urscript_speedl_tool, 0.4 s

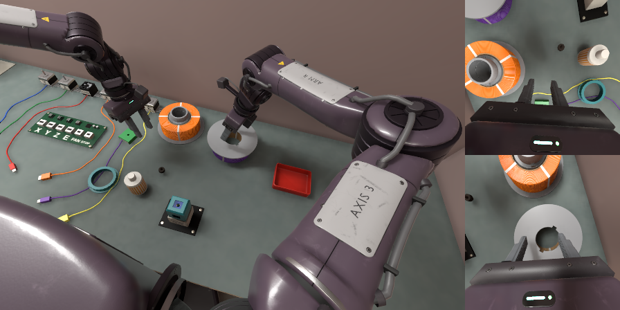R 37 542 464, -25 96 15, 51 0 86, 64. L -235 537 444, 23 96 -15, -54 0 -84, 34. Base. Camera 643, 7 83 56, 100 -8 0

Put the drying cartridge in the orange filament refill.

speedl(in_tool([-0.171, -0.002, -0.055, -0.06, -0.07, 0.23]), a=5) # right
rq_move(107) # right
speedl(in_tool([0.112, 0.190, 0.009, -0.06, -0.15, 0.30]), a=5) # left
rq_move(177) # left
set_base([0.000, 0.000, 0.000])
